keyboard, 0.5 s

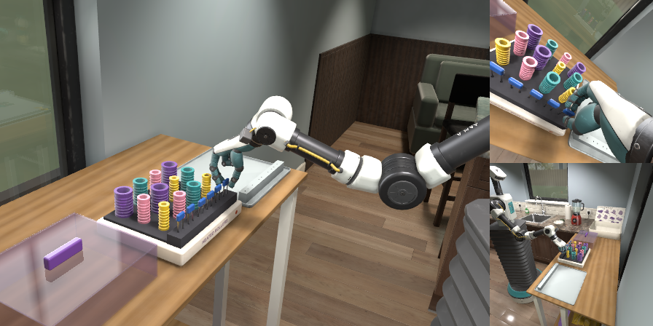R -11 497 1016, -2 100 1, -88 -2 47, 17, tips 15 30 124, 24 63 126, 6 63 126, -10 41 60, -22 40 54. Base. Camera 601, 3 40 92, 100 -7 0

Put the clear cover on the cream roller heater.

> r20 x1 ring 0 0 1 little -1 1 0
